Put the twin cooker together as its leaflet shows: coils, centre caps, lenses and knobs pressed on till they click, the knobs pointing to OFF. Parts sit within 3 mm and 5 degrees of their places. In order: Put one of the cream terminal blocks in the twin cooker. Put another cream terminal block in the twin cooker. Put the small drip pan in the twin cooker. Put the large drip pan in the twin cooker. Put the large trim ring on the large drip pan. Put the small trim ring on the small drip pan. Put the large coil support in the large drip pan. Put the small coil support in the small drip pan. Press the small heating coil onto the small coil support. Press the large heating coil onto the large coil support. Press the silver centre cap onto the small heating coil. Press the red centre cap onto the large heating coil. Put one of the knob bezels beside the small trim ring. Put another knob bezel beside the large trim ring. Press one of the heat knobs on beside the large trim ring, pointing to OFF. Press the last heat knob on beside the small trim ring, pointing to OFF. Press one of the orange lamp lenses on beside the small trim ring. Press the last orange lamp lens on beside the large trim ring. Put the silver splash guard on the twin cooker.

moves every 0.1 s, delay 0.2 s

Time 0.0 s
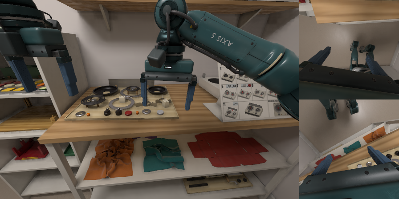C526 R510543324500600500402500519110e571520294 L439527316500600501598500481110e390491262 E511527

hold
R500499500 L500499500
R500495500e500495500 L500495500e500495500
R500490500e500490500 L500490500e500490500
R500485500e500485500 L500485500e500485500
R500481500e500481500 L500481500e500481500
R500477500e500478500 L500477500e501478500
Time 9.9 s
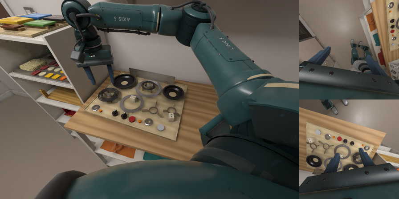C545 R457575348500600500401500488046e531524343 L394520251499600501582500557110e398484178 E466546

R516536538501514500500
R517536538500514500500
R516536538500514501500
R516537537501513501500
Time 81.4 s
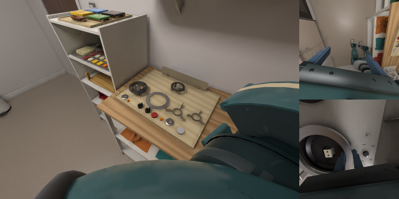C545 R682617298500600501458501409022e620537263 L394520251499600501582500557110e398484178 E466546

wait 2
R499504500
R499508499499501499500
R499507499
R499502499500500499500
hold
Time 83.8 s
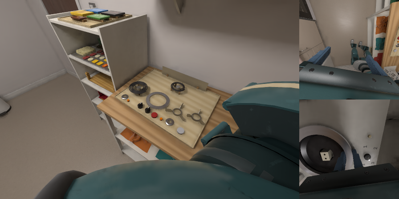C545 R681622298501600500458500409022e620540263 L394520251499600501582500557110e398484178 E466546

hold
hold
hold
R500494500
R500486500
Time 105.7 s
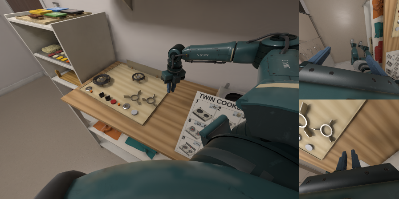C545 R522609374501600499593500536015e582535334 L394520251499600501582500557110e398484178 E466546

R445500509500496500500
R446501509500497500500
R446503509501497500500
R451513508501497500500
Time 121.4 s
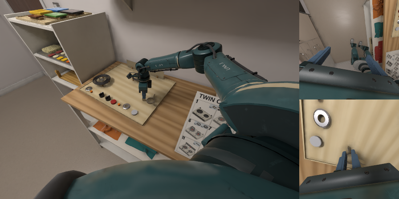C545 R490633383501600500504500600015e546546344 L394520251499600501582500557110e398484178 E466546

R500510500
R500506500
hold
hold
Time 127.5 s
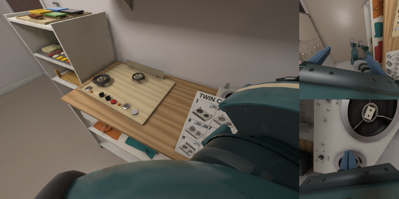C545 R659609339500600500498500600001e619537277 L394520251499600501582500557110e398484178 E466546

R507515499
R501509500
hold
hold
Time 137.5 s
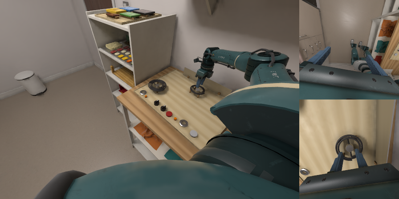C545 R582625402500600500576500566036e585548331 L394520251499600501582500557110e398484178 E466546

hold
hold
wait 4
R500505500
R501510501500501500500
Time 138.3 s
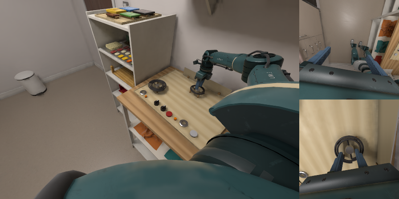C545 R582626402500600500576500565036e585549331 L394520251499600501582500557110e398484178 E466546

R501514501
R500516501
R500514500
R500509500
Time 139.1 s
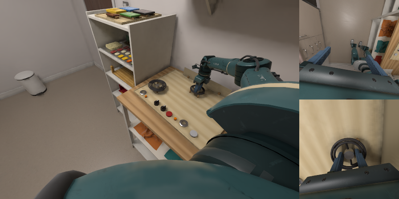C545 R582634403500600500576500565036e581553333 L394520251499600501582500557110e398484178 E466546

hold
hold
R500500500
hold
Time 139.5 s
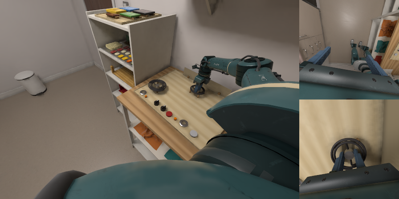C545 R582634403500600501576499565029e582552332 L394520251499600501582500557110e398484178 E466546

hold
R500492500
R500481500
R501467500
R500456500
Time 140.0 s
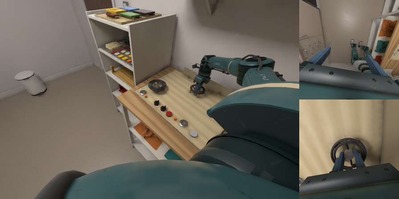C545 R582631403500600501576499565029e584550331 L394520251499600501582500557110e398484178 E466546

R500452500
R500456499
R500466500
R500478500
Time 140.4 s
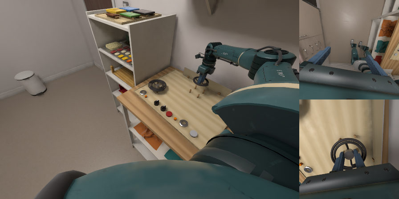C545 R582610403500600501576499565029e589544329 L394520251499600501582500557110e398484178 E466546

R500490500
hold
hold
hold
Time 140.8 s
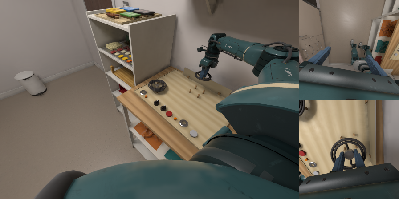C545 R582606403500600501576500565029e590542328 L394520251499600501582500557110e398484178 E466546

B496499497
B485496490
R501499499 B469492480
B456490472
B448488466
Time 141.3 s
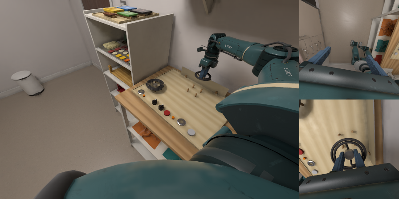C545 R582606402501600500576499565029e588542330 L394521251500600500582500557110e397484178 E466546

B448488466
B454489469
B464492476
B480495486
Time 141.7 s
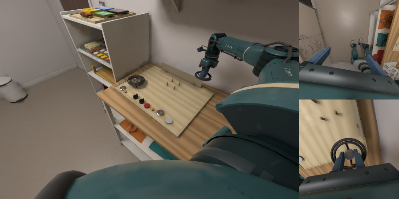C545 R582606403500600501576500565029e590542328 L394520251499600501582500557110e397484178 E466546

B491497494
B489495491
B475489482
B460484472
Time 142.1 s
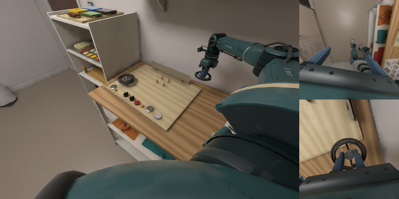C545 R582606402500600500576499565029e591542328 L394521251499600500582500557110e399484177 E466546

B451481467
B449480466
B455482469
B465486476
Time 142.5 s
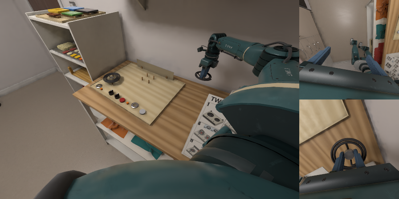C545 R582606403500600501576500564029e590542328 L394520251499600501582501557110e397484178 E466546

B478491485
hold
hold
R497500501499500499500
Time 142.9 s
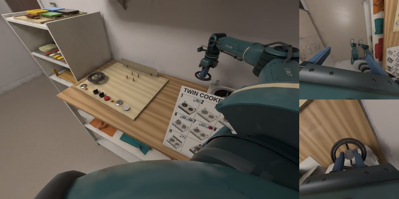C545 R582606403500600501576500565029e590542328 L394520251499600501582501557110e397484178 E466546

hold
R502499499
R501499500
hold
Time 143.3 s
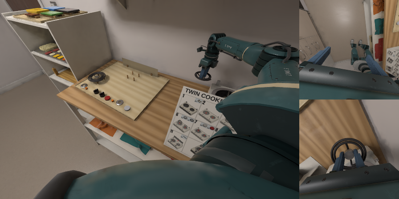C545 R582606403500600500576500565029e589542329 L394520251499600501582500557110e398484178 E466546

hold
hold
R506499495
R513499490500499500500
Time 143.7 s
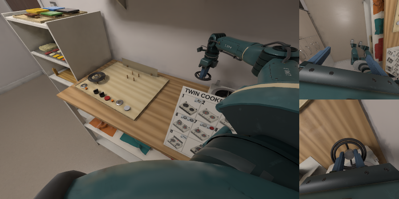C545 R582606402500600500576500565029e590542329 L394520251499600501582500557110e398484178 E466546

R523499483500498500500
R531499478500497500500
R538499473500496500500
R541500471500495501500
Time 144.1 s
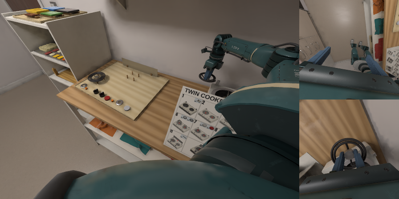C545 R593606395501600500574499567029e597541322 L394520251499600501582500557110e398484178 E466546

R542500470500495501500
R543500469499494500500
R543499469499494500500
R542499470500494500500
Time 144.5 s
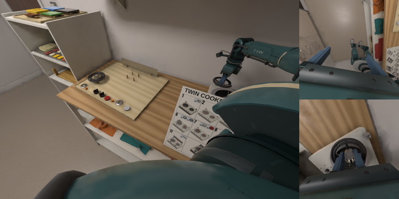C545 R611606381500600500568500573029e608538309 L394520251499600501582500557110e398484178 E466546

R542499469500494500500e515497473
R543500469500494500500e512498474
R543500469500494500500
R543500469499494500500
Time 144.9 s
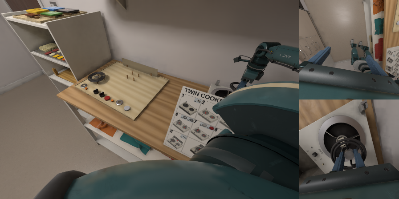C545 R627606370499600500562500578029e614535298 L394520251499600501582500557110e398484178 E466546

R542499470500494500500
R542499470500494500500
R542500470500495500500
R541501471500495500500e503504490
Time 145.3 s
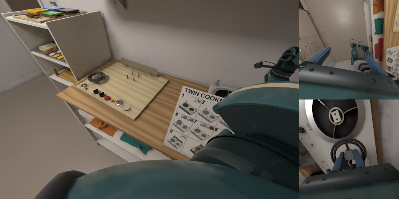C545 R648606355499600500554501584029e617534290 L394520251499600501582500557110e398484178 E466546

R534507476500496500500e502509495
R525514482500497499500
R514516490
R504514497
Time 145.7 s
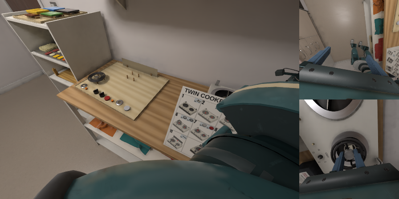C545 R661610345499600500549500587029e617537287 L394520251499600501582500557110e398484178 E466546

R500508500
hold
hold
hold
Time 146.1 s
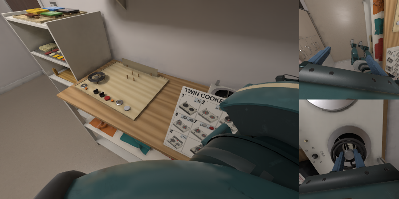C545 R662613345500600500549500587029e617538288 L394520251499600501582500557110e398484178 E466546

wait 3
R500505501500499500500
R499511501
R499513502
R500511501
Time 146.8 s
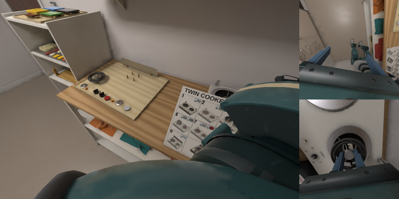C545 R661617345499600500548500588029e617539289 L394520251499600501582500557110e398484178 E466546

hold
R500501500
hold
hold
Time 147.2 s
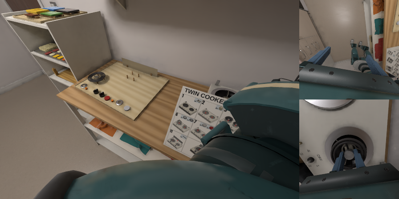C545 R661619345499600500548500588029e617540290 L394520251499600501582500557110e398484178 E466546

R500500500
R500502500
R500504500
R500504500
R500504500
R500505500
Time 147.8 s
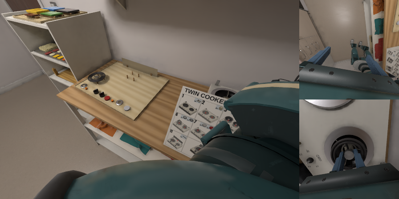C545 R661620345500600500548500588029e616541291 L394520251499600501582500557110e398484178 E466546

R500505499
R500504500
R500504500
R500505500
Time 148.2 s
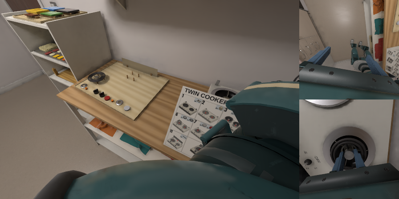C545 R661622345499600500548500588029e616542292 L394520251499600501582500557110e398484178 E466546

R500505500
R500506500
R501501501
R500501501
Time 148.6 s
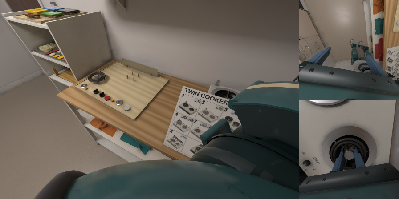C545 R662624345500600500548500588029e616543293 L394520251499600501582500557110e398484178 E466546

hold
hold
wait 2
R499500501
R499499501
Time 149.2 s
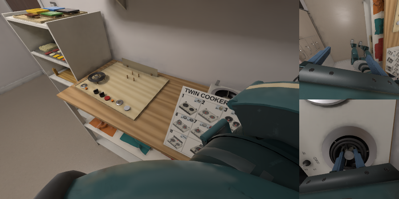C545 R662624345499600500548500588029e616542292 L394520251499600501582500557110e398484178 E466546

hold
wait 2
R499500501500500500515
R499500501500500500506
hold
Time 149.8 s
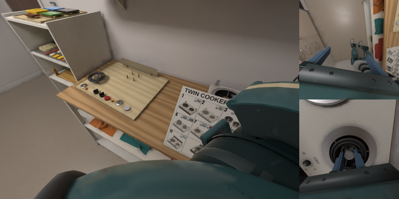C545 R661624345500600500548500588030e616542292 L394520251499600501582500557110e398484178 E466546

hold
R501497499
R501492499
R500484499
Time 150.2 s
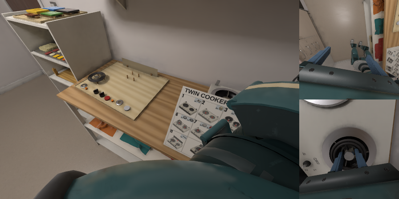C545 R661623345500600500548500588035e616542292 L394520251499600501582500557110e398484178 E466546

R499477500
R500473500
R500473500
R500477500
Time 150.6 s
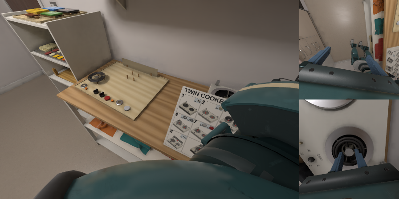C545 R661615345500600500548500588035e617538289 L394520251499600501582500557110e398484178 E466546

R500484500500499501500
R500492500
R500497500
hold
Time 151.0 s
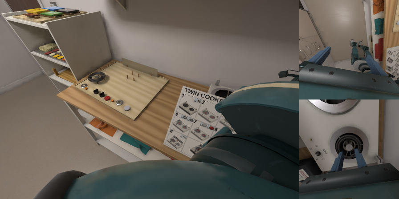C545 R661607345499600500548501588035e617535287 L394520251499600501582500557110e398484178 E466546

hold
B501500500
B508503504
B520509512
B534515520
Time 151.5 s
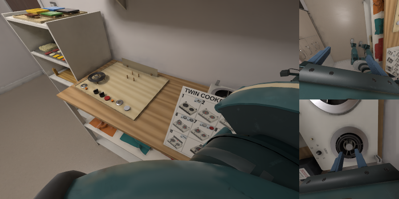C545 R661606345499600500548501588035e616535288 L394520251499600501582500557110e397484178 E466546

B544519526
B551522529
B552523530
B549522528
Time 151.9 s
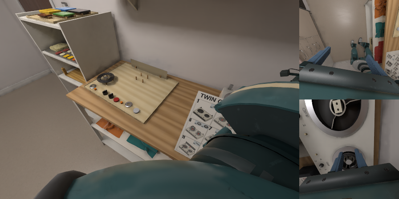C545 R661606345499600500548501588035e617535287 L394520251499600501582500557110e398484178 E466546

B541518524
B530513518
B516507510
B508503505
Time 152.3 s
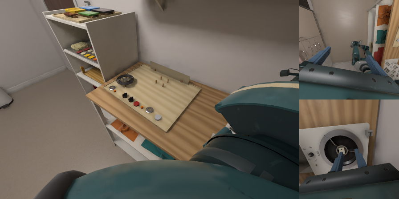C545 R662606345499600500548501588035e617535288 L394521251500600500582500557110e398484178 E466546

B512503507
B527507515
B542511523
B551514528
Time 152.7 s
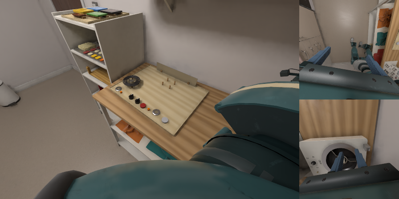C545 R661607346498600500548500588035e616535288 L394520251499600501582501557110e397484179 E466546

B555515531
B555515530
B549513527
B538510521
